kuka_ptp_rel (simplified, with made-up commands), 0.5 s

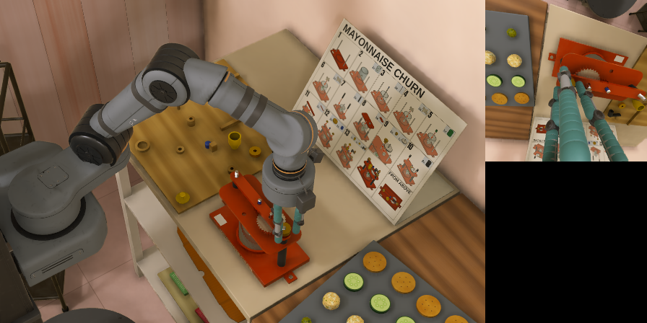R joints -12 64 31 86 -21 75 48, 456 -288 974, 0 0 -100, -85 53 0, 35. Torso joints 734. Base. Camera -110 -977 2265, 35 53 -77, 83 -55 0

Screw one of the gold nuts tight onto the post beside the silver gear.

PTP_REL {A1 6.34, A2 -7.84, A3 -2.75, A4 4.77, A5 0.55, A6 -2.31, A7 -55.33}
